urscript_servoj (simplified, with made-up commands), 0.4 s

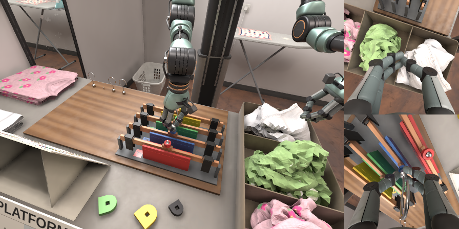R joints 33 1 57 0 -90 48, 586 -244 964, 0 -1 -100, 66 -75 0, 5, tips 0 -11 145, 12 10 146, -12 12 145. L joints 33 5 68 30 -100 3, 588 181 1047, 1 -42 -91, -100 0 -1, 0, tips 0 6 144, 12 -3 146, -12 -3 146. Torso joints 937. Base. Camera 1045 -266 1397, -76 2 -64, -3 100 6
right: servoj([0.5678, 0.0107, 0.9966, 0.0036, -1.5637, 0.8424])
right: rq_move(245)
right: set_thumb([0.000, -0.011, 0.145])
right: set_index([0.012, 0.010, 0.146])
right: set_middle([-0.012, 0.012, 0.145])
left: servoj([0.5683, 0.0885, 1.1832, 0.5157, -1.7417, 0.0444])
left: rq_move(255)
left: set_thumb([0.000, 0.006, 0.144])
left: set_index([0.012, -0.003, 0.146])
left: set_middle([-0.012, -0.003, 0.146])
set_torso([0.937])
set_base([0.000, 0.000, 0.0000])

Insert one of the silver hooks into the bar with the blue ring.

right: servoj([0.5763, 0.0114, 0.9829, 0.0096, -1.5554, 1.6986])
right: rq_move(255)
right: set_thumb([0.000, -0.003, 0.142])
right: set_index([0.012, 0.005, 0.144])
right: set_middle([-0.012, 0.005, 0.143])
left: set_thumb([0.000, 0.005, 0.144])
left: set_index([0.012, -0.002, 0.146])
left: set_middle([-0.012, -0.002, 0.146])
set_base([0.000, 0.000, 0.0005])
